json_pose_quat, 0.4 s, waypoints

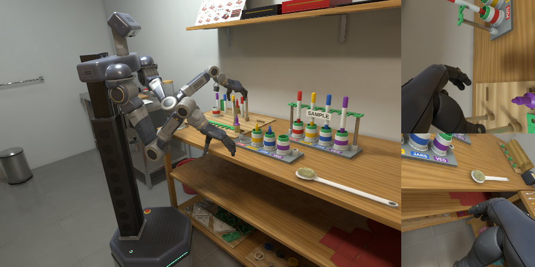R 481 -321 130, 0 0 -100, 100 0 0, 96, tips 15 -12 123, 21 106 124, 4 106 125, -13 107 122, -28 104 102. L 592 213 221, 11 50 -86, -99 14 -5, 72, tips 15 -3 125, 24 -91 125, 6 -90 125, -10 -40 66, -22 -39 60. Base. Camera 520 -1315 602, -10 93 -36, 99 7 -9
{"right": {"position": [0.481, -0.321, 0.130], "rotation": [0.002, -0.707, -0.707, 0.000], "gripper": 0.096, "thumb": [0.015, -0.012, 0.123], "index": [0.021, 0.106, 0.124], "middle": [0.004, 0.106, 0.125], "ring": [-0.013, 0.107, 0.122], "little": [-0.028, 0.104, 0.102]}, "left": {"position": [0.592, 0.213, 0.221], "rotation": [0.216, -0.636, 0.723, 0.158], "gripper": 0.072, "thumb": [0.015, -0.003, 0.125], "index": [0.024, -0.091, 0.125], "middle": [0.006, -0.090, 0.125], "ring": [-0.010, -0.040, 0.066], "little": [-0.022, -0.039, 0.060]}, "base": [0.000, 0.000, 0.000]}

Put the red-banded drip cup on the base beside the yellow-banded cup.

{"right": {"rotation": [0.001, -0.707, -0.707, 0.000]}, "left": {"position": [0.537, 0.355, 0.230], "rotation": [0.110, -0.773, 0.613, 0.119], "little": [-0.021, -0.039, 0.060]}}
